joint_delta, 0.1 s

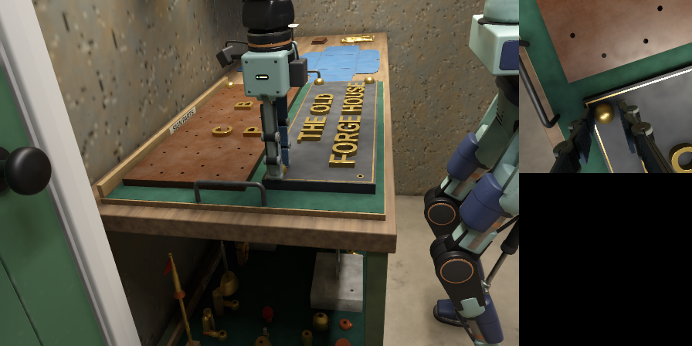R joints -39 62 19 58 -20 63 -119, 472 483 903, 1 0 -100, -6 -100 0, 34. Torso joints 397. Base. Camera 318 1087 1202, 26 -85 -46, -96 -25 -9

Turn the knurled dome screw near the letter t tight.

R525510556499447510249500 B500500500
